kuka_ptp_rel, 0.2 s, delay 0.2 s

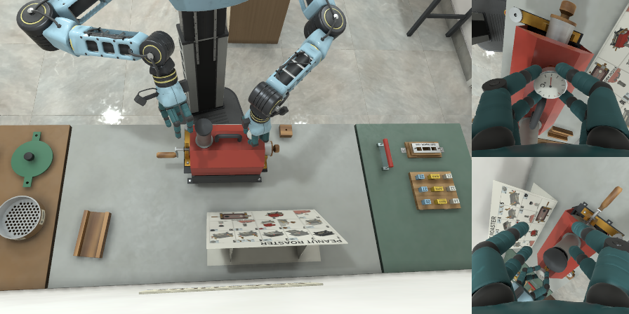R joints 69 68 -67 132 59 -81 -132, 477 -224 1214, 53 2 -85, -82 -25 -52, 52, tips 19 -34 131, 19 34 131, -19 34 131, -19 -34 130. L joints 74 9 -79 69 72 -92 -118, 518 0 1108, 0 -1 -100, 100 5 0, 15, tips 22 14 129, 19 -18 130, -19 -18 130, -19 18 131. Torso joints 912. Base. Camera 881 -247 2026, -31 17 -93, 30 95 8

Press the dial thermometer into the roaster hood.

R: PTP_REL {A1 0.00, A2 -0.08, A3 -0.01, A4 -0.14, A5 0.01, A6 0.01, A7 -0.07}
R: GRIP(52.7)
L: PTP_REL {A1 -0.41, A2 -0.16, A3 -0.22, A4 -0.38, A5 -0.28, A6 0.48, A7 -0.16}
L: GRIP(0.0)
L: SET_thumb({thumb_x -0.4, thumb_y -3.2, thumb_z -2.4})
L: SET_index({index_x 0.0, index_y 2.9, index_z -3.4})
L: SET_middle({middle_x 0.0, middle_y 3.9, middle_z -3.3})
L: SET_ring({ring_x 0.0, ring_y -3.8, ring_z -3.5})
